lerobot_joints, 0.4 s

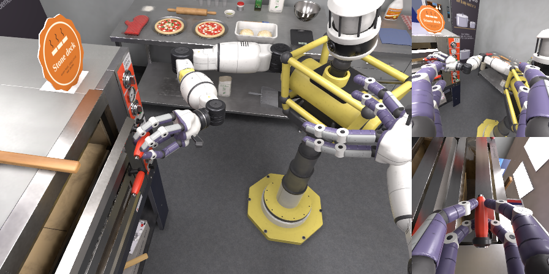R joints 90 37 -83 116 -2 -77 79, 909 -171 1304, 99 3 11, -11 10 99, 14, tips 30 -18 233, 29 22 234, -29 12 233, -29 -9 232. L joints 76 43 -8 114 -55 80 -80, 449 218 1528, 7 -98 -20, -98 -10 15, 202, tips 30 117 235, 29 -117 234, -29 -117 234, -29 117 234. Torso joints 589. Camera 1087 475 2109, -37 -52 -77, -81 58 0
{"right_j1.pos": 89.8, "right_j2.pos": 36.9, "right_j3.pos": -82.5, "right_j4.pos": 115.9, "right_j5.pos": -2.0, "right_j6.pos": -77.0, "right_j7.pos": 78.7, "right_grip.pos": 7, "right_thumb_x.pos": 30.5, "right_thumb_y.pos": -17.6, "right_thumb_z.pos": 233.1, "right_index_x.pos": 29.5, "right_index_y.pos": 22.5, "right_index_z.pos": 234.0, "right_middle_x.pos": -29.5, "right_middle_y.pos": 12.2, "right_middle_z.pos": 233.1, "right_ring_x.pos": -29.5, "right_ring_y.pos": -8.6, "right_ring_z.pos": 232.1, "left_j1.pos": 75.8, "left_j2.pos": 43.2, "left_j3.pos": -7.6, "left_j4.pos": 114.4, "left_j5.pos": -55.1, "left_j6.pos": 79.8, "left_j7.pos": -80.2, "left_grip.pos": 100, "left_thumb_x.pos": 29.5, "left_thumb_y.pos": 116.9, "left_thumb_z.pos": 234.5, "left_index_x.pos": 29.5, "left_index_y.pos": -116.9, "left_index_z.pos": 234.5, "left_middle_x.pos": -29.5, "left_middle_y.pos": -116.9, "left_middle_z.pos": 234.5, "left_ring_x.pos": -29.5, "left_ring_y.pos": 116.9, "left_ring_z.pos": 234.5, "t1.pos": 589.4}

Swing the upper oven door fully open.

{"right_j1.pos": 86.0, "right_j2.pos": 35.3, "right_j3.pos": -93.3, "right_j4.pos": 116.8, "right_j5.pos": -25.1, "right_j6.pos": -80.2, "right_j7.pos": 77.9, "right_grip.pos": 0, "right_thumb_x.pos": 29.6, "right_thumb_y.pos": 9.4, "right_thumb_z.pos": 220.0, "right_index_x.pos": 29.5, "right_index_y.pos": -19.4, "right_index_z.pos": 213.2, "right_middle_x.pos": -29.5, "right_middle_y.pos": -25.0, "right_middle_z.pos": 212.1, "right_ring_x.pos": -29.5, "right_ring_y.pos": 25.1, "right_ring_z.pos": 212.2, "left_j1.pos": 75.8, "left_j2.pos": 43.1, "left_j3.pos": -7.5, "left_j4.pos": 114.4, "left_j5.pos": -55.1, "left_j6.pos": 79.9, "left_j7.pos": -80.2, "left_grip.pos": 100, "left_thumb_x.pos": 29.5, "left_thumb_y.pos": 116.9, "left_thumb_z.pos": 234.5, "left_index_x.pos": 29.5, "left_index_y.pos": -116.9, "left_index_z.pos": 234.5, "left_middle_x.pos": -29.5, "left_middle_y.pos": -116.9, "left_middle_z.pos": 234.5, "left_ring_x.pos": -29.5, "left_ring_y.pos": 116.9, "left_ring_z.pos": 234.5, "t1.pos": 589.4}
